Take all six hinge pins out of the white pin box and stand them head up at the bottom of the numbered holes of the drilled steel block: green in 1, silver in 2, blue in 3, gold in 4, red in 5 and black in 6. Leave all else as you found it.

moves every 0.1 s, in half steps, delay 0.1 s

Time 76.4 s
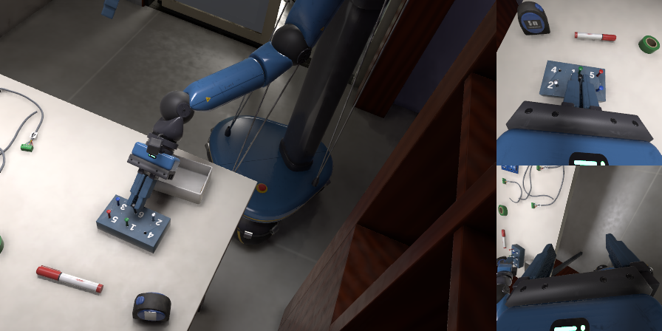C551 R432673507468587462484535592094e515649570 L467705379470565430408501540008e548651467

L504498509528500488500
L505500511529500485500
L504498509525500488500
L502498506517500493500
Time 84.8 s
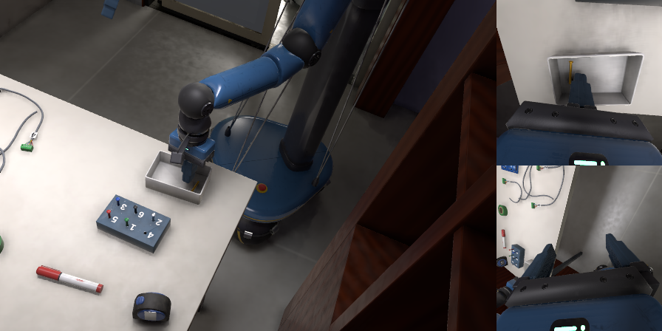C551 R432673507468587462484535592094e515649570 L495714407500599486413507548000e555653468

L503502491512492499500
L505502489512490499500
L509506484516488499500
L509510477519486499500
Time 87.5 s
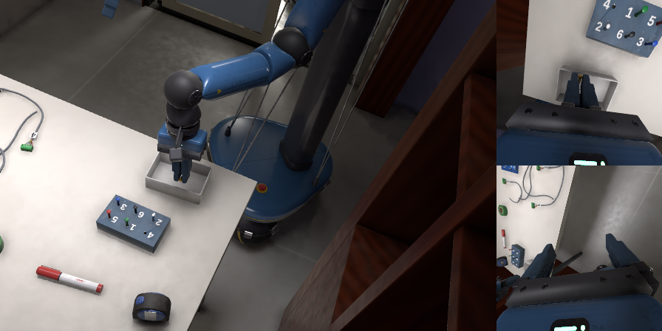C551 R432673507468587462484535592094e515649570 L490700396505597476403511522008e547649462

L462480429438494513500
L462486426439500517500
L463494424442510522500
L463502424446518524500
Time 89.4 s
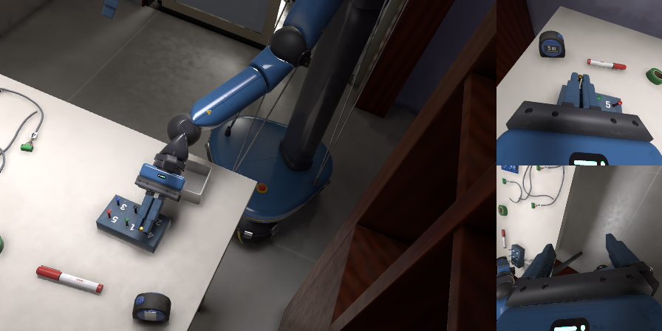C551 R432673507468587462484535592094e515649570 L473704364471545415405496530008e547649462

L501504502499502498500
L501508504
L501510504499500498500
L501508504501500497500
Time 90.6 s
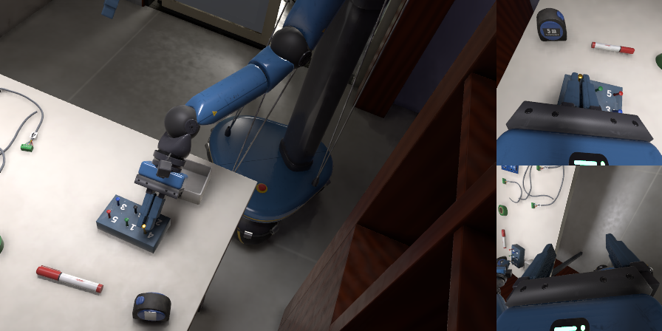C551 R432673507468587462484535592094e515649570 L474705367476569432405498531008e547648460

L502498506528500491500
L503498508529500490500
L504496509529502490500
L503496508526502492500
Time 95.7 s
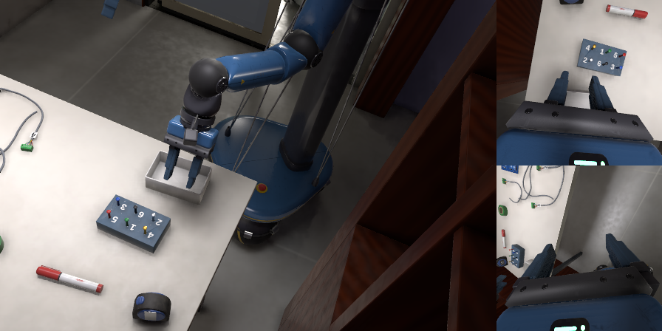C551 R432673507468587462484535592094e515649570 L490689387483589458405497532040e556653467

hold
hold
hold
hold
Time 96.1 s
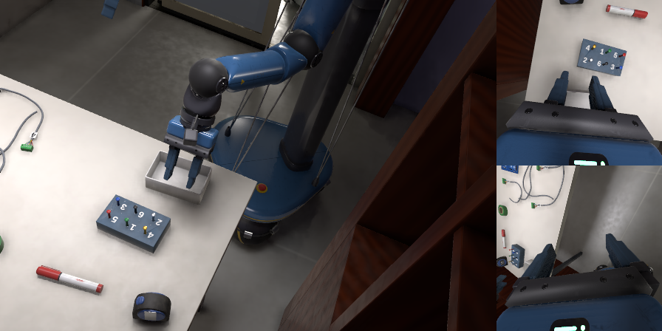C551 R432673507468587462484535592094e515649570 L490689387483589458405497532040e556653467

done
